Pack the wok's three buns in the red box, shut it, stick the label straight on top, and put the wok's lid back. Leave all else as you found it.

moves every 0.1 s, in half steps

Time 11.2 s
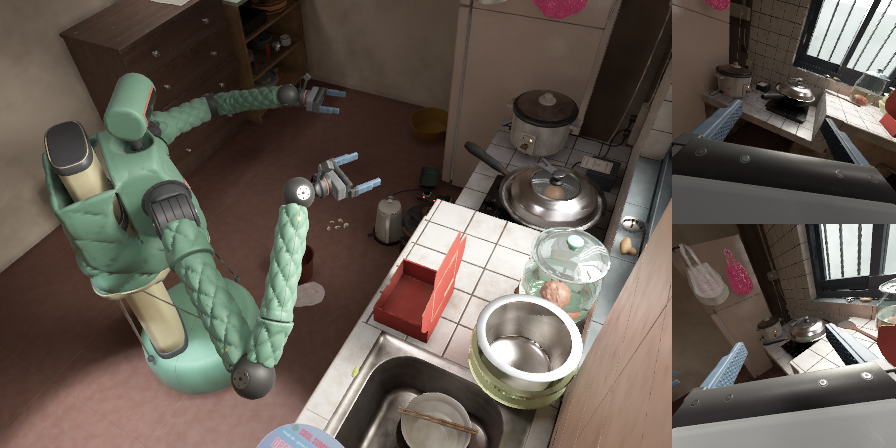C546 R507739535587507548548508413110e422814418 L489783686597507477477496403110e335824761

R496496500 L498498500
E508510
L496496502 E530534
L496496502 E559568
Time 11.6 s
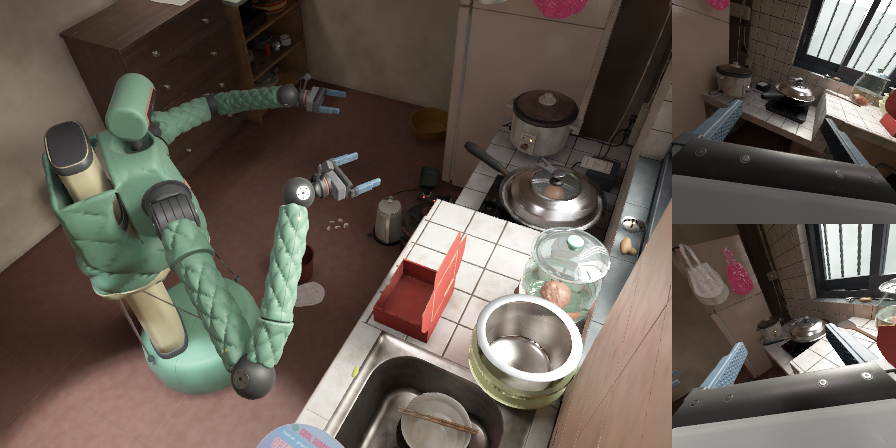C546 R507739535587507548548509413110e422814418 L489783687597507477477496403110e335824761

E586600
E602619
E603621
E588603
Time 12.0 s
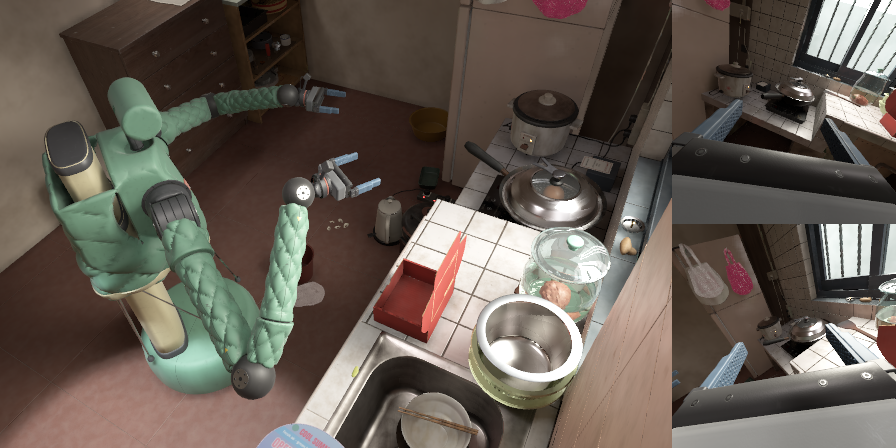C546 R507739535587507548548508413110e422814418 L489783686597507477477496403110e335824761

E561571
hold
hold
hold
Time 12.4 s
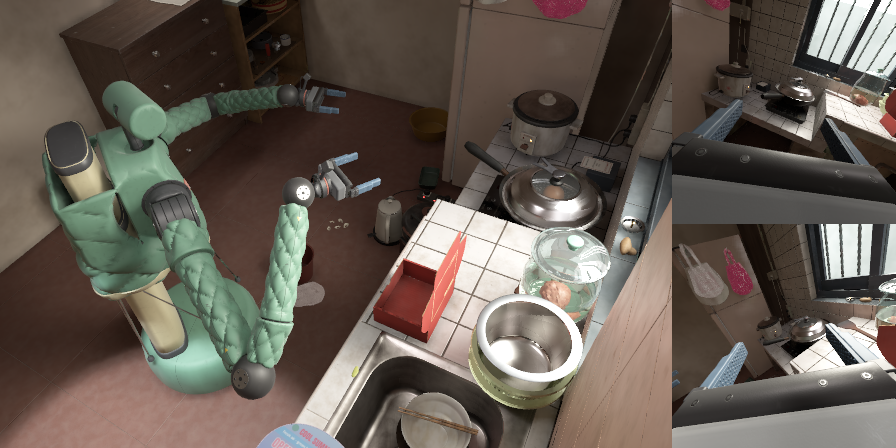C546 R507739535587507548548508413110e422814418 L489783686597507477477496403110e335824761

hold
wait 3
L497496503
L502492510500498497500
L506486521498496493500e503498500
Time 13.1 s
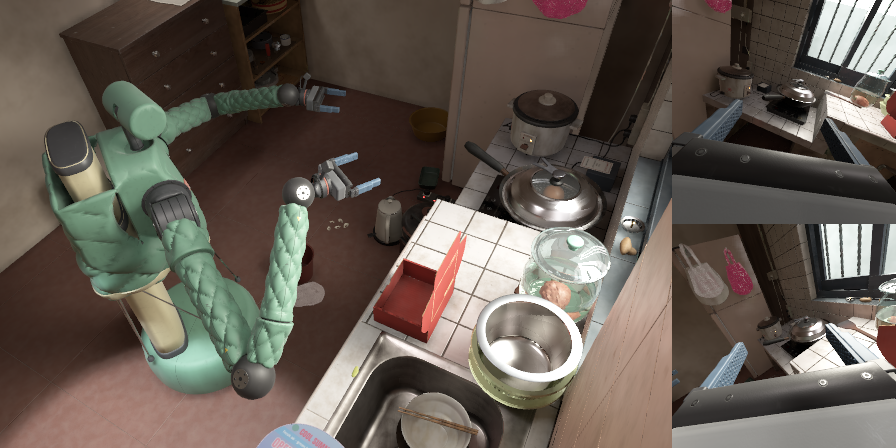C546 R507739535587507548548508413110e422814418 L489782688597506478478497403110e335824761

L511480533497496492500e499492504
L513472549496494489500e496490505
L516466561496492483500e495488506
L518460574496492480500e495486506
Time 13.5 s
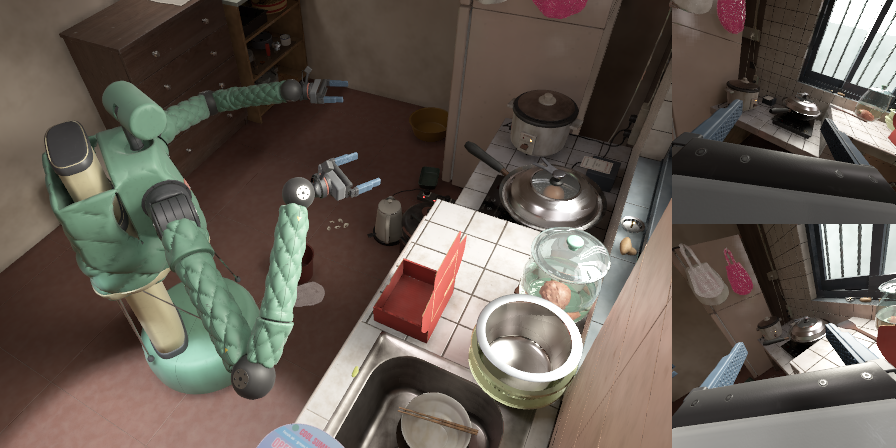C546 R507739535587507548548508413110e422814418 L493778697598497482482496402110e334821762

L517454584497494479500e491486508
L516448594500494476500e489480509
L512450598501496477500e488478511
L507450602503498479500e485478511
